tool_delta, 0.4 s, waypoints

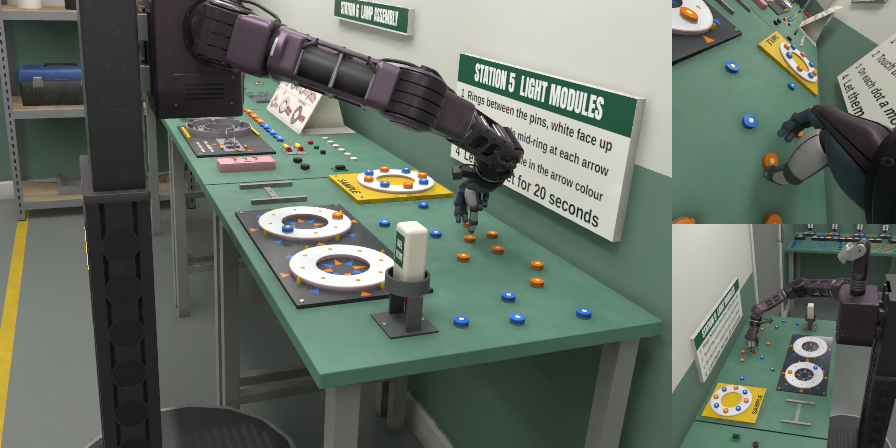R 280 482 1379, -1 100 0, -16 -1 99, 43, tips 13 11 104, 20 66 105, 6 67 105, -8 34 56, -18 33 50. Base. Camera 1303, 1 34 94, 100 -4 0

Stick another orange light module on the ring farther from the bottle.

R492497514501499500499t500499500i500501500m500500500r500500500l500500500 B500500500
